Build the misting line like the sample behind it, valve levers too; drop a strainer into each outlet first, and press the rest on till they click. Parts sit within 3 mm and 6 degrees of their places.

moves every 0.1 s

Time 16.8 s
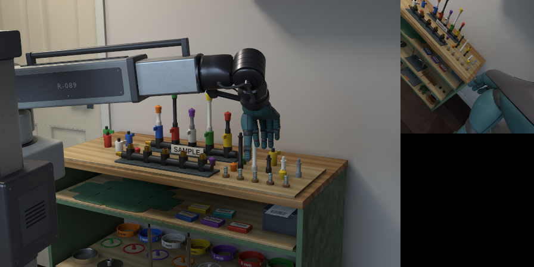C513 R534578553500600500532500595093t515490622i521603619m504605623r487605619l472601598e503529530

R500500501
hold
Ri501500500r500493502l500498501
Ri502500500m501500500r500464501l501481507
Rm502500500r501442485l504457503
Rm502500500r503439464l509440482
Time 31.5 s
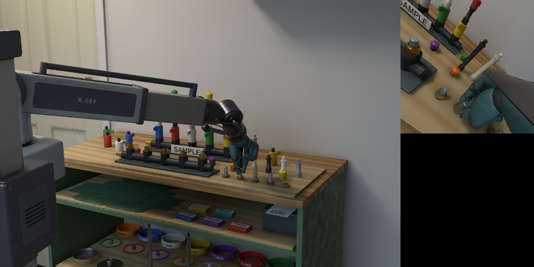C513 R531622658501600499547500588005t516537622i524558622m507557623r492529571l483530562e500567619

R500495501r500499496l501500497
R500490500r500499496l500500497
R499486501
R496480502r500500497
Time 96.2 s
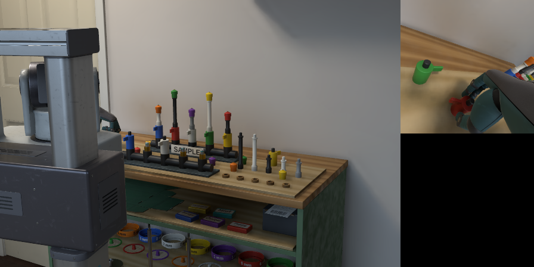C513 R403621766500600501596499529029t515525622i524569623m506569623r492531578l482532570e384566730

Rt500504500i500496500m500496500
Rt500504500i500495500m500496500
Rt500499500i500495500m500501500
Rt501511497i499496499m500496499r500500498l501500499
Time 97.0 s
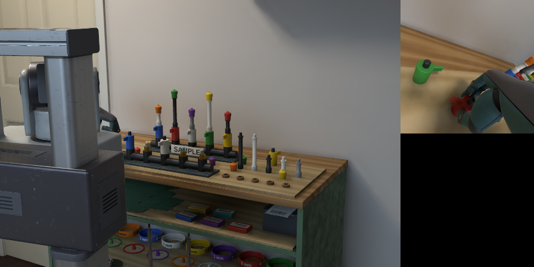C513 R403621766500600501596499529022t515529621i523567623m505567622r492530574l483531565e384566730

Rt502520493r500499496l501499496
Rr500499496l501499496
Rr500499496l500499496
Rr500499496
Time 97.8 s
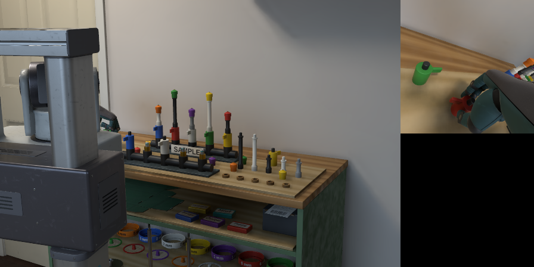C513 R403618766500600501595499531022t515529622i524566623m506566623r492528566l484530558e384565730

R508486494500492500500r500500497l500501499
R513485489500487500500
R516484486500483500500
R517484484500481500500t502522492i498488497m500488495r499501498
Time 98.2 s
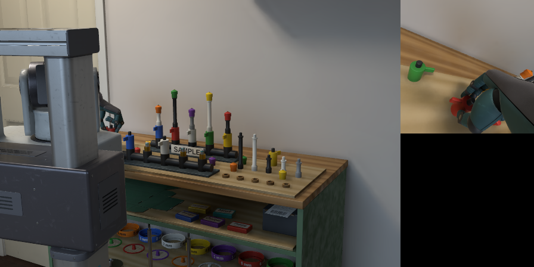C513 R409612761500600501587499550022t515529622i524566623m506566623r492528565l483531557e391559721

R516486484500481500500t502525491i497486497m500486495
R517487483500481500500t503527489i497484496m499485494
R517487483500481500500t503529488
R517488483500481501500
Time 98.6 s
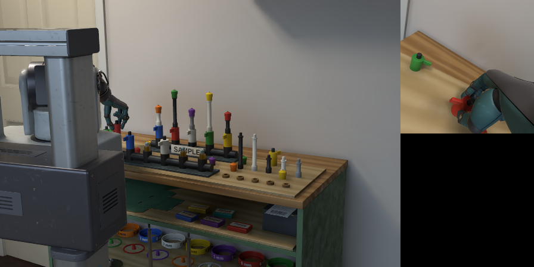C513 R416606754500600501569499573022t515529622i523566623m505566623r492529564l483531556e402554708

R516489482500481501500m500485494
R517489481500481500500
R517489481500481500500
R516490481500481500500
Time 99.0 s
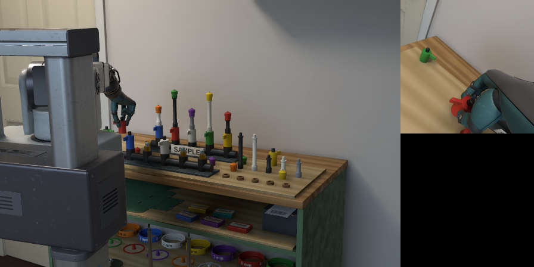C513 R423601746500600501545499589022t515529622i523566623m506566623r492529564l483531556e414550696

R517490480500481500500
R517490480500481500500
R516491480500481500500
R516492479500481500500
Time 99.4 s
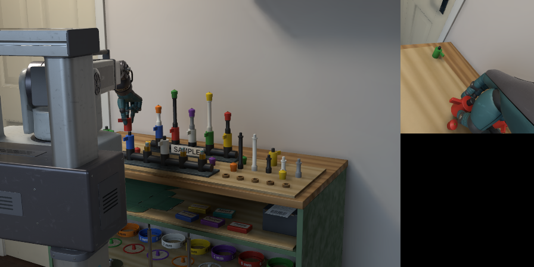C513 R429597737501600501518499598022t515529622i523566623m506566623r492529564l483531556e425546685

R516492478500481500500
R517492478500481500500
R517493478499481500500
R516494477499481500500
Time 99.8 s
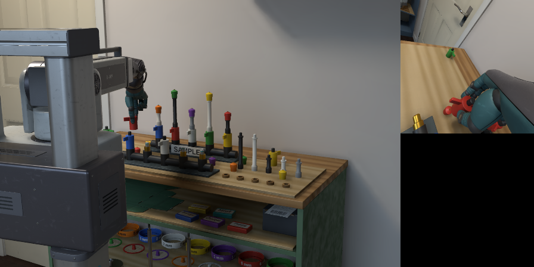C513 R436594727501600501490499600022t515529622i523566623m506566623r492529564l483531556e437544676

R516495476500481500500
R516495476500481501500
R516496476499480500500
R516498476499480500500
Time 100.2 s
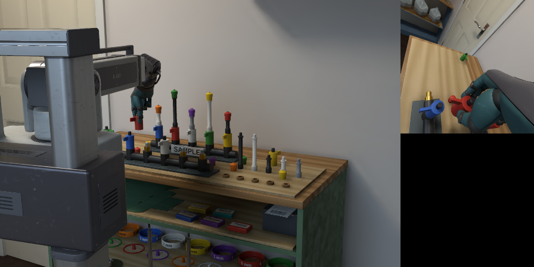C513 R443592717501600501462499592022t515529622i523566623m506566623r492529564l483531556e449542669

R516500475500481500500
R516504474500481500500
R515508475499482500500
R512514481499486500500
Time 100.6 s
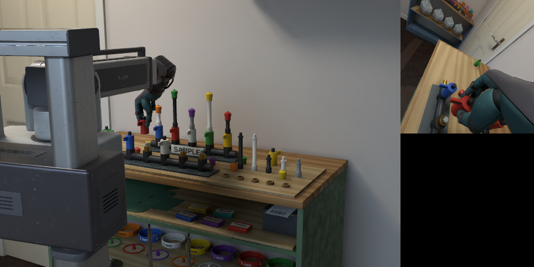C513 R449594706500600501439499579022t515529622i523566623m506566623r492529564l483531556e459543663

R509519487499490500500
R505514494499495500500
hold
R501500500
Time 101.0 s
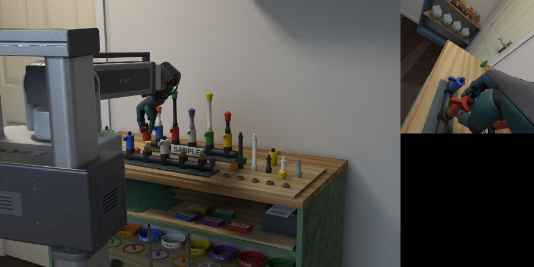C513 R451599704500600501434499575022t515529622i523566623m506566623r492529564l483531556e462547662

hold
hold
R501502499500501500500
R501503498
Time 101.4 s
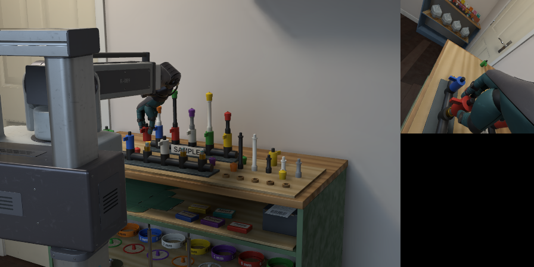C513 R451599703500600501434500575022t515529622i523566623m506566623r492529564l483531556e462547662

R501503499500501501500
R501503500
R501507501
R501511501
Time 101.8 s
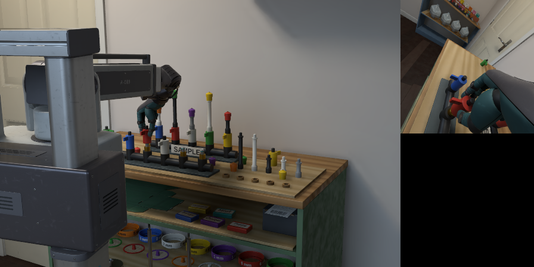C513 R451602703499600501435499576022t515529622i523566623m506566623r492529564l483531556e462549661

R500513501
R500513500
R501513500t502528488i498484495
R501514500
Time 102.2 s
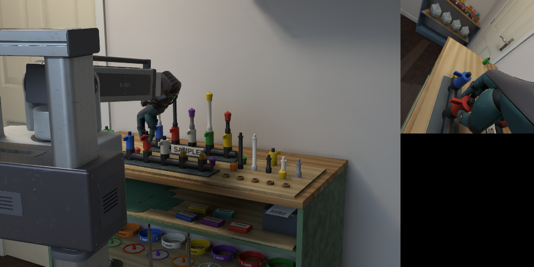C513 R451607703499600501435499576022t514529622i524565623m506566623r492529564l483531556e462553662

R501516500
R501515500
R502513501t505529488
R502510501
